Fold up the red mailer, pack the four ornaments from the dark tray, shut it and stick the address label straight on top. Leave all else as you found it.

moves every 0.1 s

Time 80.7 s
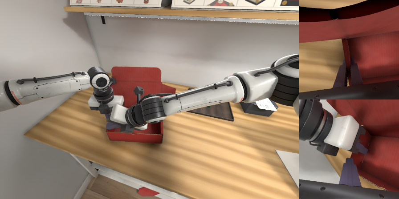C541 R457603324432568529573566516000e573532301 L458620337501600500600500493009e398543292 E500542

L500498500
hold
hold
L500500501500500500500
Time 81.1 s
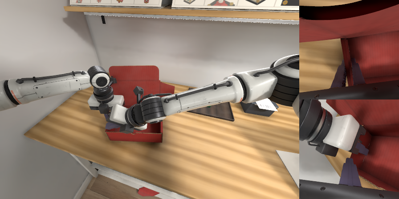C541 R457603324432567529573567516000e573532301 L458619336500600500600500493016e399542292 E500542

hold
L500500501
hold
hold
R512505500 L500500501
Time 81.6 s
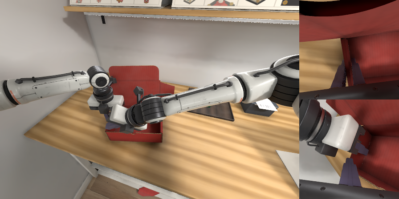C541 R458603324432568528573566516000e573532301 L458619336500600500600500492015e398542291 E500542

R524489500498501494524e512472495 L500499501500500500484
R540474501498500495500e526460488
R558480500496501492500e539458481
R560489504492503487500e530472483
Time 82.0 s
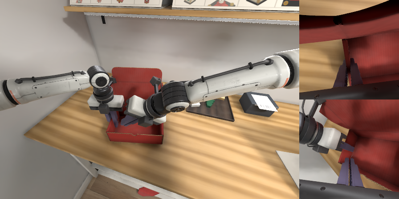C542 R478596324440576526580559511015e585519295 L458619336500600500600500492009e398542291 E500542

R552493508488505481500e517490491
R548495508487504479540e508497496
R554498505490503483540e515496492
R562499505495503488540e527495485
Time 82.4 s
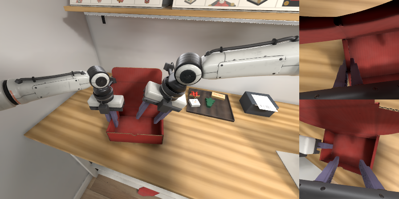C542 R501594326463591516593538498064e593516291 L459619336500600500600500492009e399542291 E500542

R565500506499503491540e534497480
R565501507500503491540e533498478
R565501508500504490540e529498478
R565500510500505489536e525498479
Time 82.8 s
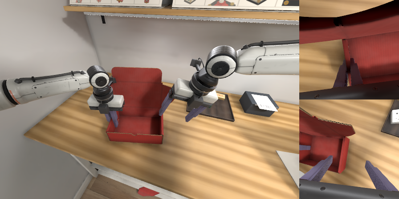C542 R529594329476595518596526493104e607514281 L458619336500600500600500492009e399542291 E500542

R564499515502505489500e521498481 L503501499
R563499520503506489500e517498483 L506501498500501501500
R561498528505508488500e511498488 L511501496500503501500
R557497535507509488500e506498493 L516501494500504500500
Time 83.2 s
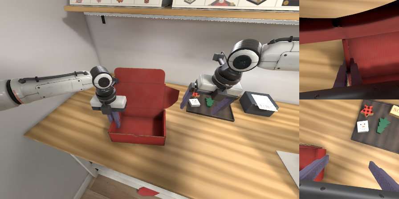C542 R555593339494597525598511484128e614514274 L462619335500600500599500490009e400542292 E500542

R552497541508509490500e501499499 L521501492500505500500
R548496546509509491500e497500503 L525501491500506500500
R545496549509509492500e494502507 L528501490500507500500
R541496548508508494500e493504509 L529501490500507500500
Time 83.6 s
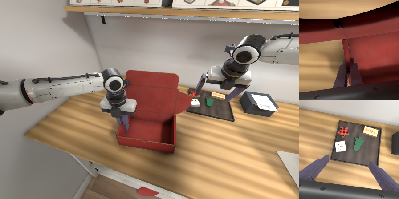C542 R576591359509593536596502472128e614514275 L473619331500600500598500481009e406542295 E500542

R527498531505505496500e494502507 L529501490500507501500
R510499511 L528501491500506500500
L524501491500506500500
R499500501 L520501492500505500500
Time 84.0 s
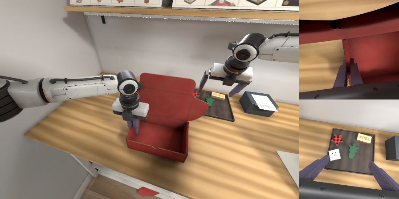C542 R581591364512592538595500469128e613515276 L484619326500600500596500472009e414543298 E500542

L515501495500503500500
L509501497499502500515
L504501499
hold
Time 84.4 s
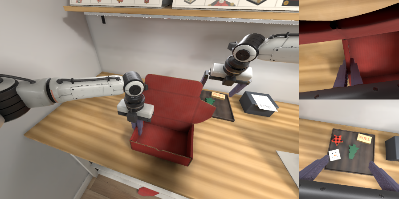C542 R581591364512591539595500469128e612515276 L488619325500600500595500470009e418543299 E500542

hold
R500500500 L500501500
hold
L500497500
